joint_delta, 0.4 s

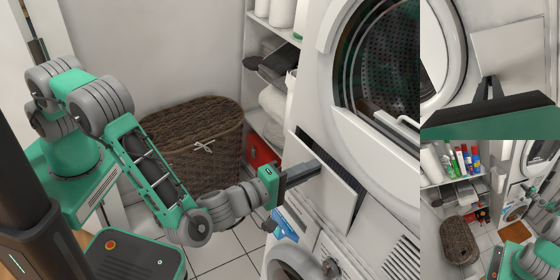R joints 111 36 38 67 -77 -21 -139, 145 -658 1053, 70 -71 6, 4 -4 -100, 12. Torso joints 531. Camera -444 -620 1618, 70 27 -66, 34 -94 -2

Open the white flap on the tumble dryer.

R502490501510507507502530
